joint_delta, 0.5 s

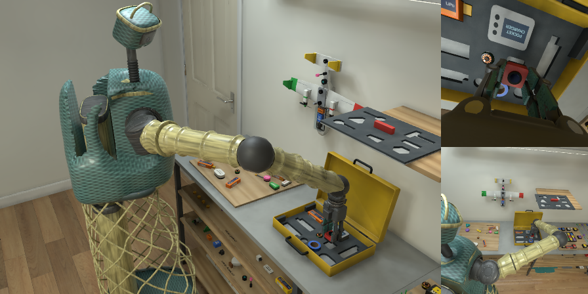R joints 109 52 40 88 -75 -56 7, 778 -471 77, 0 -1 -100, 33 -94 1, 41. Torso joints 791. Base. Camera 81 -1703 1188, 17 87 -46, 98 -20 -2

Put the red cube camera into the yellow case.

R487493497492502514503460 B500500500
